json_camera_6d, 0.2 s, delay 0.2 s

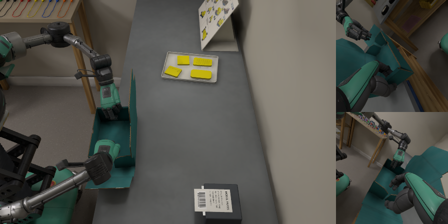R -213 161 1036, -7 51 86, 2 -86 51, 39, tips 15 21 125, 24 76 126, 7 75 126, -10 38 70, -20 37 62. L -221 10 1265, 22 59 78, -6 -78 62, 6, tips 14 -38 124, 23 -59 124, 6 -59 123, -10 -44 54, -22 -42 50. Base. Camera 973, -1 -68 -73
{"right": {"position": [-0.213, 0.161, 1.036], "rotation": [-0.997, -0.049, -0.052, 0.015, -0.859, 0.511], "gripper": 0.039, "thumb": [0.015, 0.021, 0.125], "index": [0.024, 0.076, 0.126], "middle": [0.007, 0.075, 0.126], "ring": [-0.010, 0.038, 0.070], "little": [-0.020, 0.037, 0.062]}, "left": {"position": [-0.221, 0.010, 1.265], "rotation": [-0.974, 0.183, 0.134, -0.062, -0.785, 0.617], "gripper": 0.006, "thumb": [0.014, -0.038, 0.124], "index": [0.023, -0.059, 0.124], "middle": [0.006, -0.059, 0.123], "ring": [-0.010, -0.044, 0.054], "little": [-0.022, -0.042, 0.050]}, "base": [0.000, 0.000, 0.000]}

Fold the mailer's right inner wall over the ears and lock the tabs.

{"right": {"position": [-0.207, 0.206, 0.949], "rotation": [-0.988, -0.004, 0.156, 0.085, -0.853, 0.515], "gripper": 0.063, "thumb": [0.015, 0.008, 0.125], "index": [0.024, 0.086, 0.125], "middle": [0.007, 0.085, 0.126], "ring": [-0.010, 0.040, 0.067], "little": [-0.020, 0.038, 0.061]}, "left": {"position": [-0.223, 0.017, 1.272], "rotation": [-0.977, 0.173, 0.121, -0.063, -0.787, 0.614], "gripper": 0.000, "thumb": [0.017, -0.057, 0.117], "index": [0.023, -0.057, 0.123], "middle": [0.006, -0.056, 0.122], "ring": [-0.010, -0.044, 0.055], "little": [-0.021, -0.042, 0.051]}, "base": [0.000, 0.000, 0.000]}
